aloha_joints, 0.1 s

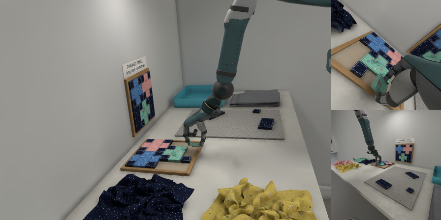R joints 19 63 103 -24 4, 588 -163 53, 2 4 -100, 92 -38 0, 19, tips 15 22 124, 15 68 125, 6 44 73. Torso joints 796. Base. Camera 685 837 518, 0 -95 -30, -99 3 -10
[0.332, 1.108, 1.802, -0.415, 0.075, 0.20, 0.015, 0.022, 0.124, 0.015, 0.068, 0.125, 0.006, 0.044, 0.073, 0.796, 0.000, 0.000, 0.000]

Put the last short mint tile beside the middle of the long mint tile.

[0.317, 1.159, 1.764, -0.432, 0.096, 0.04, 0.015, 0.025, 0.124, 0.015, 0.065, 0.125, 0.006, 0.044, 0.072, 0.796, 0.000, 0.000, 0.000]
